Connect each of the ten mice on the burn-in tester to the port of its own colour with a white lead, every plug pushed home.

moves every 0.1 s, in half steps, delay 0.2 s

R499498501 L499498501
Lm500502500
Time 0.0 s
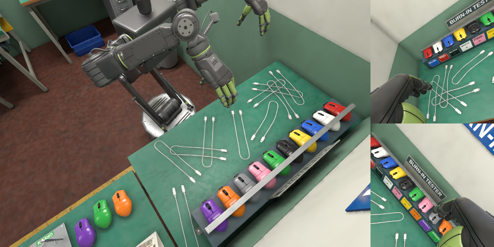C561 R519615344500600499578499437096t515488623i521606624m504606625r487607622l472604602e430597354 L566626441500600500422500562096t515512623i521394624m504394625r487393622l472396602e559613523

Li498500500m500519499r500511501l500502501
Li496500500m500544485r500542494l502524507
Li495500500m501556462r502564467l506554496
Lm502542456r503552448l507562468
Li498500500m502519468r502525453l504539454
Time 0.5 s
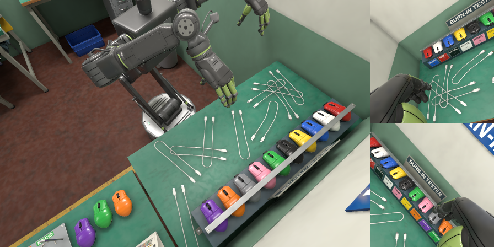C561 R519615344500600500578500437096t515488623i521606624m504606625r487607622l472604602e430597354 L566626441500600500422500562087t515512623i518395624m504426618r487421620l473410608e559613523

Ll501512464
Lm501502493l500499483
Lm500500495r500499497
Rm500498500 Lr500500498
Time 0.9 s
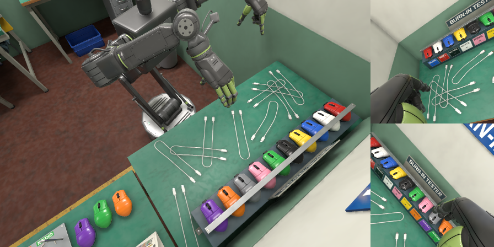C561 R519615344500600499578500437096t515488623i521606624m504606625r487607622l472604602e430597354 L566626441500600500422500562072t515512623i516395624m506456579r490460569l478461566e559613523

Ri498500500m500481499r500489501l500498501 Lr500500499l501500499
Ri496500500m500456485r500458494l502476507 Ll501500499
Ri495500500m502444462r502436467l506446496
Rm502457456r503448447l507438468
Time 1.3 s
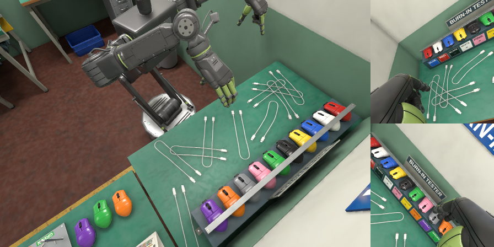C561 R519615344500600499578500437096t515488623i520606624m504595625r487600622l472603603e430597354 L566626441500600500422500562072t515512623i516395624m506456574r490460566l479461560e559613523

Ri498500500m502481468r502475456l504461454
Rl502488462
Rm500499494
Rt500501500i499499500m500500495r500501495l501500494 Lt500499500i500501500
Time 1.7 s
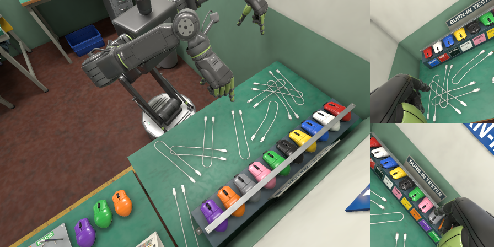C561 R519615344500600499578500437071t515488623i516604624m506544582r490540575l478538577e430597354 L566626441500600500422500562072t515512623i516395624m506456574r490460566l479461560e559613523

R497496500t500511501i499489501 L497496500t500488501i500511501
Rt500512501l500500499 L497494500
R496494502t500514499i500485496 Lt500487499i499515495
R497496503t500512494i500487489 Lt500489494i499514488
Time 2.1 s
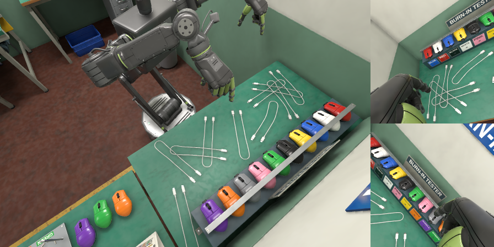C561 R519615344500600500578500437062t515494624i515598625m506544575r490540567l479539560e430597354 L566626441500600500422500562062t515506624i516401625m506456574r490460566l479461560e559613523

Rt500513486i501486483 Lt500487486i500515483
Rt500511485i501489487 Lt501488484i502511487
Rt501511488i502490493 Lt501489488i502510494
Rt501512494i501490498 Lt501487494i501510499
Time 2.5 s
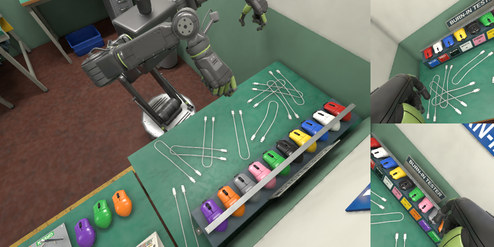C561 R519615344500600499578500437035t515511615i515580611m506544574r490540567l479539560e430597354 L566626441500600500422500562036t515489615i515421611m506456574r490460566l479461560e559613523

Ri501489500 Li501511500
R496496502t501510499i500495500 L496496502t501490499i500505500
Rt501505500i500498500 Lt500497500i500501500
Rt500503498i501493496m500500499r500500498l500500499 L496496502t500497498i501507496m500500498r500499498l500500498
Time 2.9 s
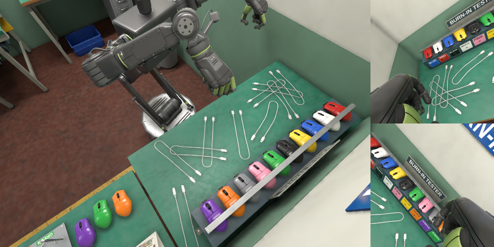C561 R519615344500600499578500437016t516524607i517567608m506543574r490540567l479539560e430597354 L566626441500600500422500562016t517476606i517433608m506456574r490460566l479461560e559613523

Rt500499500i500498500m501500500r500500499l501500500 Lt500501500i500502500m500500501r500499500l500500499
Rt500501500m500500501 Lt501498500m500500501
R497496500t501505499i501495499m500500499l500500499 Lt501493498i501506498m500500499r500500499
R497488500t500501500i500499500m499500500l500500501e500492500 L499490501t500499500i500501500m500499500r500501500l500500501e500492500
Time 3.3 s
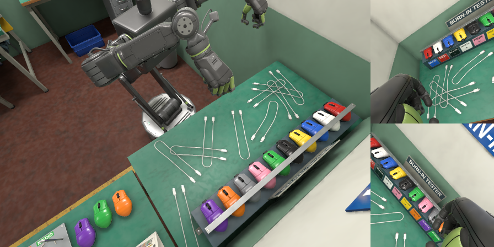C561 R519615344500600499578500437011t517528606i518564607m506543574r490540566l479539559e430597354 L565625441500600500422500562011t517472606i518437607m506457574r490460565l479461559e559613523

R499474501i500501500l500500501e500476500 L499474501t500500501i500499501m500500501e500476500
R497460503t500498501m500500501l500500501e500462500 L499460501m500500501r500500501e500462500
R497452503e501456501 L496450502t500501501e500456497
R497446500e504456504 L496446502e500454494
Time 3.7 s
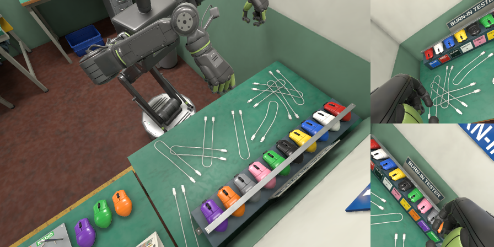C561 R519612344500600500578500437008t517530606i518562607m506543574r490540566l479539560e430594354 L566623441500600500422500562008t517470606i518438607m506456574r490460566l478461559e559610523

R497450500e504458501 L499452501e500458497
R497458500e501460499 L499458501e500460500
R499460501e501460499 L499458501e500460500
R499458501e501460501 L497456500e501460499
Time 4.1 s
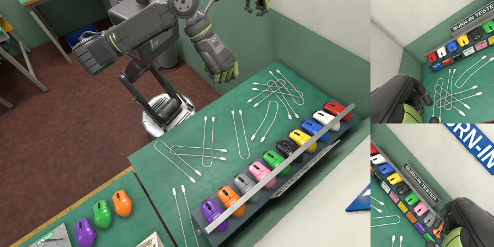C561 R519600344500600499578500437010t517529606i518565607m506543574r490540566l478539560e430584355 L565611441500600500422500562009t517470607i518436608m506456574r490460566l478461560e558600523

R497456503e501460501 L497458500e501460499
R496458502e501462499 L497460500e500460500
R497462500e501462499 L499462501e500462500
R497470500e500464497 L499468501e501466501
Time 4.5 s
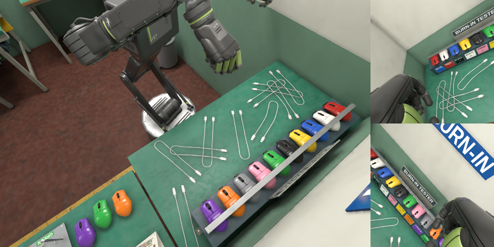C561 R519592344500600500578500437010t517529606i518565607m506543574r490540566l478539560e430575355 L565603441500600500422500562009t517470607i518436608m506456574r490460566l478461560e558591523

R497482500e498476496 L497482503e501478501
L496494502
hold
R497496503
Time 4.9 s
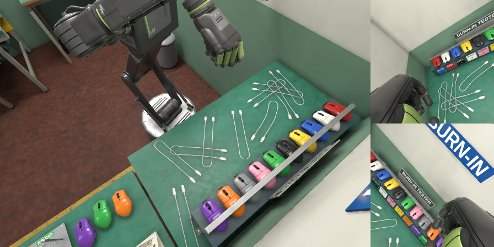C561 R519586344500600500578500437010t517529606i518565607m506543574r490540566l478539560e429568354 L566597441500600500422500562009t517470607i518436608m506456574r490460566l478461560e559584523

hold
hold
B502500504
B506500515
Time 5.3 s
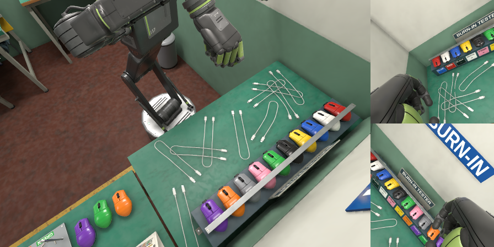C561 R519586344500600500578500437010t517529606i518565607m506543574r490540566l478539560e429568354 L565597441500600500422500562009t517470607i518436608m506456574r490460566l478461560e559584523

B511501530
B517501544
B522502555
B525502563
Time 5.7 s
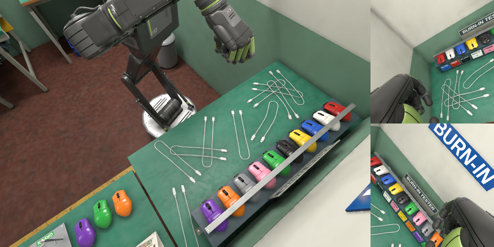C561 R526586347501600500581499441010t517529606i518565607m506543574r490540566l478539560e437568352 L568596445500600500419500558009t517470607i518436608m506456574r490460566l478461560e558584527

B527503569
B528503572
B527503570
B525502566
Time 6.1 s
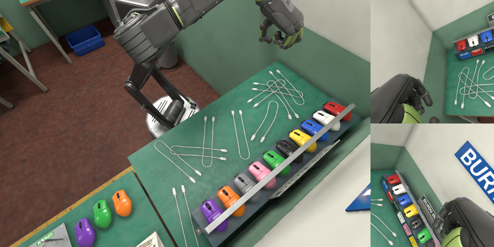C561 R562586361500600500592500460010t517529606i518565607m506543574r490540566l478539560e468568348 L582597466500600500408500540009t517470607i518436608m506456574r490460566l478461560e555584542

B522502558
B518502547
B514501535
B508500522
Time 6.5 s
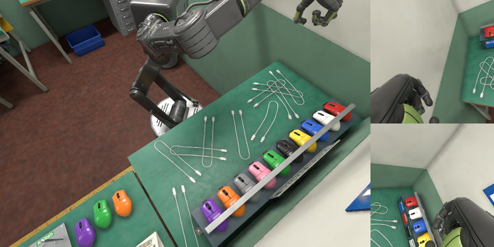C561 R590586381500600500598500478010t517529606i518565607m506543574r490540566l478539560e502568349 L589597488500600500402500521009t517470607i518436608m506456574r490460566l478461560e547584557

hold
L494496497
hold
hold
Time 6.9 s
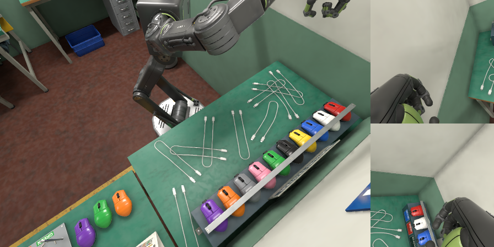C561 R597586387500600499599500483010t517529606i518565607m506543574r490540566l478539560e514568352 L590597494500600500401500516009t517470607i518436608m506456574r490460566l478461560e544584563

hold
hold
hold
hold
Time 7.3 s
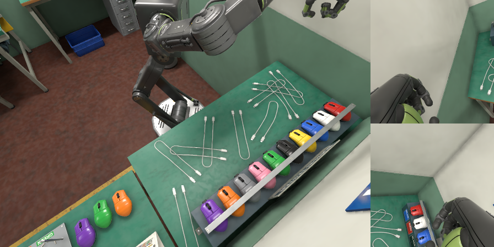C561 R596586387500600500599499483010t517529606i518565607m506543574r490540566l478539560e513568352 L590597494500600500401500516009t517470607i518436608m506456574r490460566l478461560e544584562

hold
hold
hold
L500500497
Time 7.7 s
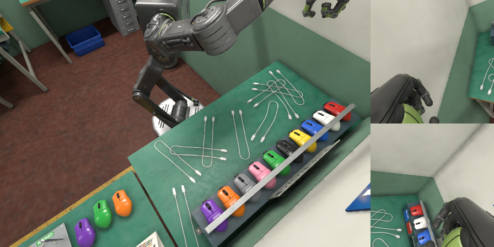C561 R596586387500600500599500483010t517529606i518565607m506543574r490540566l478539560e513568352 L590597494500600500401500516009t517470607i518436608m506456574r490460566l478461560e544584562

L503506494
L505510491499500499500
L508514485497502497500e512516492
L510520480e518522489
